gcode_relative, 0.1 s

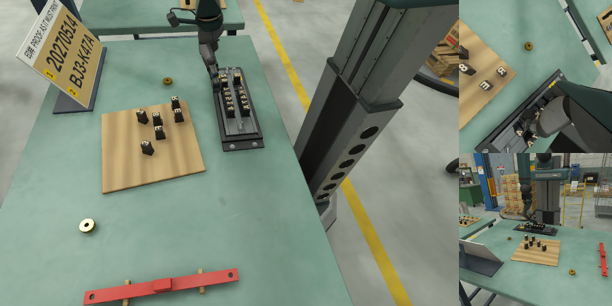R 385 -12 114, -12 62 -78, -6 -79 -61, 7, tips 15 32 124, 15 63 125, 6 45 63. Base. Camera 508 550 555, -18 -57 -80, -97 25 4

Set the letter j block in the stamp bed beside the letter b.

G91 G1 X-10.3 Y-7.4 Z0.2 A-1.6 B1.3 C-10.1 S0.0
